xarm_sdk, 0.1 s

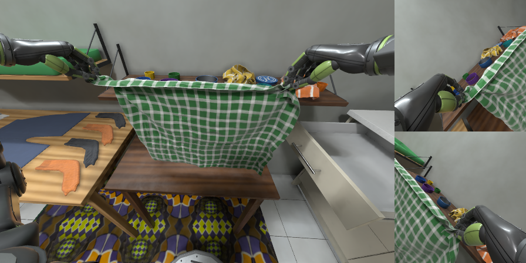R 496 -172 1209, 42 26 -87, 75 45 49, 0, tips 17 43 125, 23 56 125, 6 52 126, -13 49 122, -28 50 109. L 437 392 1211, 46 -16 -87, -83 27 -49, 0, tips 22 -57 119, 21 -71 125, 4 -43 122, -13 -54 121, -28 -56 109. Base. Head 10 40. Camera 106 16 1342, 75 13 -64, 17 -98 0
right.set_servo_cartesian([495.7, -172.2, 1209.0, 150.6, -0.3, 120.9])
right.set_gripper_position(0)
right.move_thumb(16.9, 43.0, 124.5)
right.move_index(22.6, 55.7, 124.6)
right.move_middle(5.6, 52.0, 126.2)
right.move_ring(-13.0, 48.7, 121.7)
right.move_little(-27.7, 50.4, 109.5)
left.set_servo_cartesian([436.9, 392.3, 1211.2, -150.7, -0.3, -108.2])
left.set_gripper_position(0)
left.move_thumb(22.0, -56.8, 119.3)
left.move_index(20.7, -70.9, 125.2)
left.move_middle(4.0, -42.8, 121.7)
left.move_ring(-12.7, -54.3, 121.2)
left.move_little(-27.5, -56.1, 109.2)
base.move(0.0, 0.0, 0.0)
head.move(10.1, 40.1)

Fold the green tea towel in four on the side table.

right.set_servo_cartesian([483.7, -174.5, 1213.3, 151.6, -0.1, 120.6])
right.move_thumb(19.4, 75.0, 107.2)
right.move_index(20.1, 40.2, 117.8)
right.move_middle(5.2, 41.3, 120.8)
right.move_little(-27.6, 50.4, 109.5)
left.set_servo_cartesian([423.8, 391.2, 1216.4, -151.7, -0.2, -104.1])
left.move_thumb(18.8, -73.3, 109.0)
left.move_index(20.2, -53.5, 120.6)
left.move_middle(4.6, -41.3, 120.1)
left.move_ring(-12.7, -54.2, 121.3)
base.move(0.0, -0.1, 0.0)
head.move(10.2, 40.1)
